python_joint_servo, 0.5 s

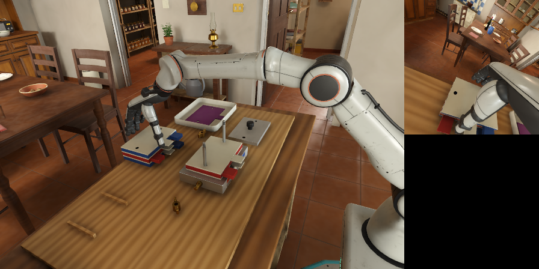R joints 1 40 57 -11 54 -6, 868 32 91, 1 14 -99, 99 -13 0, 136, tips 21 -14 176, 30 146 178, 5 147 178, -18 148 173, -39 144 147. Torso joints 379. Base. Camera 302 627 566, 41 -75 -52, -89 -46 -5
arm.servo_j([0.010, 0.691, 0.994, -0.198, 0.935, -0.100])
arm.gripper.move(0.136)
arm.move_thumb(0.021, -0.014, 0.176)
arm.move_index(0.030, 0.146, 0.178)
arm.move_middle(0.005, 0.147, 0.178)
arm.move_ring(-0.018, 0.148, 0.173)
arm.move_little(-0.039, 0.144, 0.147)
torso.move(0.379)
base.move(0.000, 0.000, 0.000)

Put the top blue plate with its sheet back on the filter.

arm.servo_j([0.012, 0.691, 1.048, -0.168, 0.864, -0.087])
arm.gripper.move(0.118)
arm.move_thumb(0.022, -0.005, 0.177)
arm.move_index(0.030, 0.140, 0.178)
arm.move_middle(0.005, 0.141, 0.178)
arm.move_ring(-0.018, 0.142, 0.173)
arm.move_little(-0.040, 0.137, 0.151)
